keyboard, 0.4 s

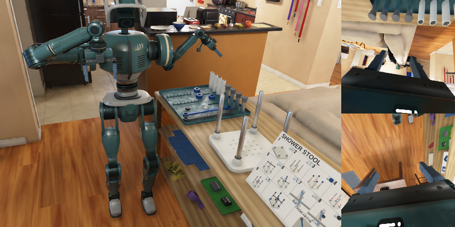R -290 430 1102, 0 100 0, 94 0 33, 110. L 360 515 1858, 73 68 9, -12 -1 99, 66. Base. Camera 909, 2 48 88, 100 -4 0

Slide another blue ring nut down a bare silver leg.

B -23 -2 1.8
